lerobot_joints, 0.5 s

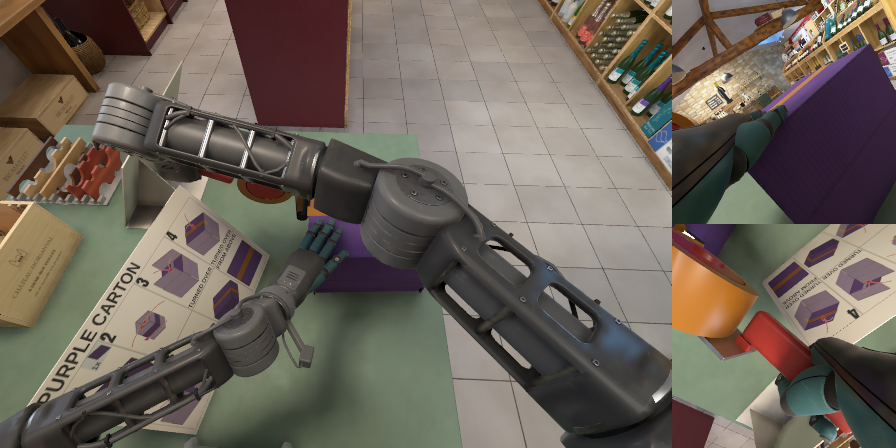R joints 87 -6 -78 47 53 -77 -101, 741 35 336, 89 -28 -36, -27 33 -91, 0, tips 33 77 87, 21 98 125, 6 40 79, -7 21 70. L joints 65 32 -92 118 14 -44 61, 452 -97 182, 26 -31 -91, -59 70 -41, 29, tips 55 -104 74, 27 -143 98, 4 -153 102, -18 -144 99. Torso joints 363. Base. Head -25 58. Camera 223 -30 753, 48 -22 -85, -42 -91 0
{"right_j1.pos": 87.4, "right_j2.pos": -5.6, "right_j3.pos": -78.4, "right_j4.pos": 46.9, "right_j5.pos": 52.6, "right_j6.pos": -77.3, "right_j7.pos": -100.9, "right_grip.pos": 0, "right_thumb_x.pos": 32.7, "right_thumb_y.pos": 77.5, "right_thumb_z.pos": 87.1, "right_index_x.pos": 20.6, "right_index_y.pos": 97.5, "right_index_z.pos": 125.2, "right_middle_x.pos": 6.1, "right_middle_y.pos": 39.8, "right_middle_z.pos": 78.7, "right_ring_x.pos": -7.3, "right_ring_y.pos": 21.0, "right_ring_z.pos": 69.6, "left_j1.pos": 65.0, "left_j2.pos": 32.0, "left_j3.pos": -92.1, "left_j4.pos": 117.8, "left_j5.pos": 14.1, "left_j6.pos": -43.6, "left_j7.pos": 60.9, "left_grip.pos": 30, "left_thumb_x.pos": 55.4, "left_thumb_y.pos": -104.1, "left_thumb_z.pos": 74.4, "left_index_x.pos": 26.7, "left_index_y.pos": -142.5, "left_index_z.pos": 97.8, "left_middle_x.pos": 4.3, "left_middle_y.pos": -152.9, "left_middle_z.pos": 102.5, "left_ring_x.pos": -17.8, "left_ring_y.pos": -143.7, "left_ring_z.pos": 98.5, "t1.pos": 363.3, "forward.pos": 0.0, "left.pos": 0.0, "turn_left.pos": 0.0, "pan.pos": -25.0, "tilt.pos": 58.1}

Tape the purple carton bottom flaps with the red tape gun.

{"right_j1.pos": 88.8, "right_j2.pos": -2.8, "right_j3.pos": -82.7, "right_j4.pos": 50.9, "right_j5.pos": 56.9, "right_j6.pos": -77.8, "right_j7.pos": -99.2, "right_grip.pos": 0, "right_thumb_x.pos": 30.4, "right_thumb_y.pos": 90.8, "right_thumb_z.pos": 65.1, "right_index_x.pos": 21.2, "right_index_y.pos": 95.8, "right_index_z.pos": 125.7, "right_middle_x.pos": 6.1, "right_middle_y.pos": 40.7, "right_middle_z.pos": 76.1, "right_ring_x.pos": -7.2, "right_ring_y.pos": 20.6, "right_ring_z.pos": 67.6, "left_j1.pos": 65.8, "left_j2.pos": 31.1, "left_j3.pos": -93.5, "left_j4.pos": 116.3, "left_j5.pos": 17.7, "left_j6.pos": -44.7, "left_j7.pos": 60.1, "left_grip.pos": 14, "left_thumb_x.pos": 55.3, "left_thumb_y.pos": -104.3, "left_thumb_z.pos": 74.6, "left_index_x.pos": 25.8, "left_index_y.pos": -134.9, "left_index_z.pos": 105.4, "left_middle_x.pos": 2.4, "left_middle_y.pos": -142.0, "left_middle_z.pos": 112.9, "left_ring_x.pos": -16.8, "left_ring_y.pos": -137.0, "left_ring_z.pos": 106.2, "t1.pos": 365.1, "forward.pos": 0.1, "left.pos": 0.1, "turn_left.pos": 0.0, "pan.pos": -25.0, "tilt.pos": 58.1}
